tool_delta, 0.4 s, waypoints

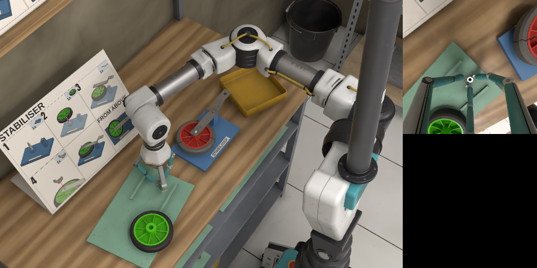R -130 1458 859, 0 100 0, 98 0 -19, 32, tips 0 -23 199, 21 11 200, -18 11 200. Camera 2287, 0 82 58, 100 0 0

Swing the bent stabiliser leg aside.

R605568428529503527549t500475500i521513500m476513500
